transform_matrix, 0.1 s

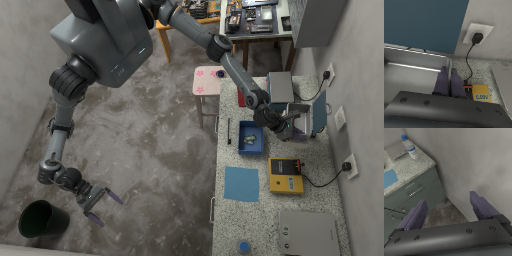R 331 -528 215, 78 -5 -63, -4 -100 3, 94. L 807 170 184, 74 30 -60, 39 -92 1, 10. Base. Camera 821 -385 1148, -40 31 -86, 80 58 -16
right matrix: 0.630 -0.044 0.775 0.331 -0.007 -0.999 -0.051 -0.528 0.776 0.027 -0.630 0.215; gripper: 0.094
left matrix: 0.553 0.386 0.739 0.807 0.238 -0.923 0.304 0.170 0.799 0.008 -0.602 0.184; gripper: 0.010
base: 0.000 0.000 0.000

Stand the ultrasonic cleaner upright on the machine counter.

right matrix: 0.629 -0.044 0.776 0.332 -0.007 -0.999 -0.051 -0.528 0.777 0.026 -0.629 0.215
left matrix: 0.579 0.385 0.719 0.790 0.185 -0.921 0.344 0.170 0.794 -0.066 -0.604 0.157; gripper: 0.000
